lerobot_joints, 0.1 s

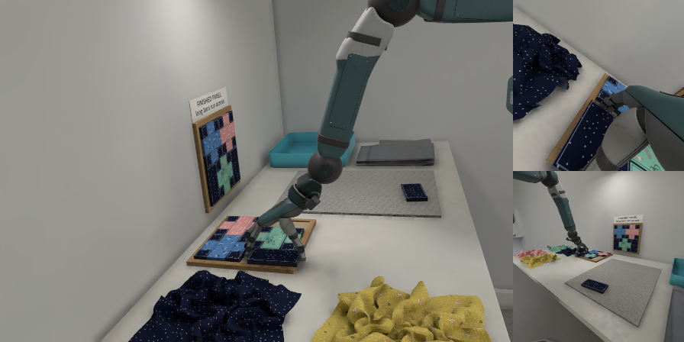R joints 8 72 89 -21 16, 668 -64 24, 9 15 -98, 93 -35 3, 96, tips 16 -19 119, 22 110 122, 4 111 123. Torso joints 796. Base. Camera 685 837 518, 0 -95 -30, -99 3 -10
{"j1.pos": 8.3, "j2.pos": 72.3, "j3.pos": 89.1, "j4.pos": -21.0, "j5.pos": 15.7, "grip.pos": 100, "thumb_x.pos": 15.6, "thumb_y.pos": -18.5, "thumb_z.pos": 119.4, "index_x.pos": 21.5, "index_y.pos": 110.1, "index_z.pos": 122.1, "middle_x.pos": 4.5, "middle_y.pos": 110.7, "middle_z.pos": 123.0, "t1.pos": 795.8, "forward.pos": 0.0, "left.pos": 0.0, "turn_left.pos": 0.0}

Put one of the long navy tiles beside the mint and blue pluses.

{"j1.pos": 8.9, "j2.pos": 72.3, "j3.pos": 89.1, "j4.pos": -20.6, "j5.pos": 15.5, "grip.pos": 100, "thumb_x.pos": 15.2, "thumb_y.pos": -15.6, "thumb_z.pos": 120.0, "index_x.pos": 21.5, "index_y.pos": 107.1, "index_z.pos": 124.1, "middle_x.pos": 4.4, "middle_y.pos": 108.0, "middle_z.pos": 123.4, "t1.pos": 795.8, "forward.pos": 0.0, "left.pos": 0.0, "turn_left.pos": 0.0}
